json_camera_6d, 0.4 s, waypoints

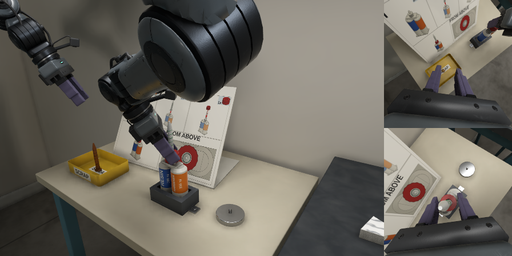R -51 64 655, 53 76 38, 16 35 -92, 45. L -327 -87 770, 53 77 36, 12 35 -93, 34. Base. Camera 1234, -4 -93 -36
{"right": {"position": [-0.051, 0.064, 0.655], "rotation": [0.833, -0.549, -0.061, 0.163, 0.349, -0.923], "gripper": 0.045}, "left": {"position": [-0.327, -0.087, 0.770], "rotation": [0.839, -0.536, -0.094, 0.122, 0.354, -0.927], "gripper": 0.034}, "base": [0.000, 0.000, 0.000]}

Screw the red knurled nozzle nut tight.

{"right": {"position": [-0.050, 0.064, 0.655], "rotation": [0.403, -0.752, 0.521, 0.874, 0.148, -0.463], "gripper": 0.045}, "left": {"position": [-0.327, -0.087, 0.771], "rotation": [0.839, -0.535, -0.094, 0.122, 0.355, -0.927], "gripper": 0.034}, "base": [0.000, 0.000, 0.000]}
